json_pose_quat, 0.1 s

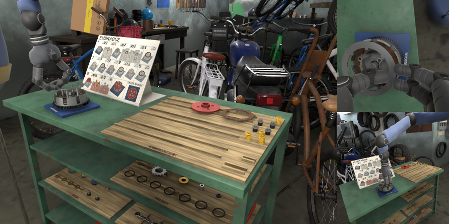R 699 181 101, 13 -9 -99, -83 53 -16, 4, tips 0 -17 159, 15 10 160, -15 10 159. Base. Camera -170 -511 403, 90 24 -37, 25 -97 0
{"arm": {"position": [0.699, 0.181, 0.101], "rotation": [0.036, -0.481, 0.873, -0.071], "gripper": 0.004, "thumb": [0.000, -0.017, 0.159], "index": [0.015, 0.010, 0.160], "middle": [-0.015, 0.010, 0.159]}, "base": [0.000, 0.000, 0.000]}

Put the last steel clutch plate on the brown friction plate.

{"arm": {"position": [0.700, 0.183, 0.101], "rotation": [0.039, -0.480, 0.873, -0.071], "gripper": 0.000, "thumb": [0.000, -0.014, 0.157], "middle": [-0.015, 0.009, 0.159]}}
